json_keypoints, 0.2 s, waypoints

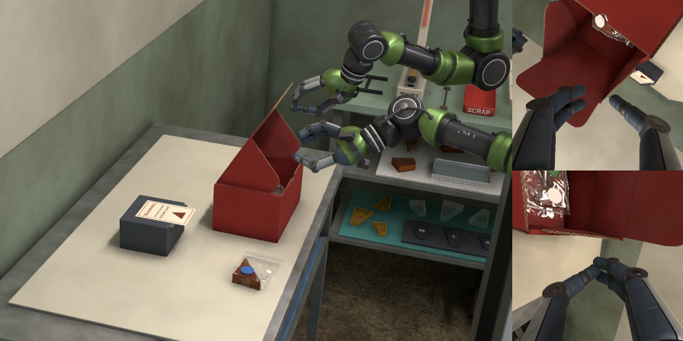R 453 -147 1096, 82 -12 -56, 57 10 82, 0, tips 0 -5 144, 12 2 146, -12 3 146. L 438 79 1092, 86 -42 -29, 22 82 -53, 33, tips 0 26 145, 12 -25 147, -12 -24 147. Base. Camera 505 1720 1849, 2 -89 -45, -100 -5 6
{"right": {"points": [354.5, -132.9, 1163.2, 447.3, -148.3, 1088.1, 458.7, -146.2, 1104.4], "thumb": [0.0, -5.0, 144.1], "index": [11.5, 2.5, 145.7], "middle": [-11.5, 2.6, 145.6]}, "left": {"points": [334.6, 129.4, 1127.0, 443.7, 101.0, 1078.1, 432.0, 57.4, 1106.1], "thumb": [0.0, 25.6, 145.5], "index": [11.5, -24.7, 146.9], "middle": [-11.5, -24.4, 146.7]}, "base": [0.0, 0.0, 0.000]}

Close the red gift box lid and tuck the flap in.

{"right": {"points": [416.2, -150.8, 1197.3, 501.1, -162.7, 1112.8, 511.9, -171.4, 1127.2], "thumb": [0.0, 3.0, 140.1], "index": [11.5, -3.5, 142.6], "middle": [-11.5, -4.4, 142.6]}, "left": {"points": [337.2, 105.2, 1156.7, 445.9, 79.7, 1105.3, 443.1, 44.0, 1144.7], "thumb": [0.0, 25.2, 145.4], "index": [11.5, -24.9, 146.8], "middle": [-11.5, -24.6, 146.7]}, "base": [0.0, -0.1, 0.000]}
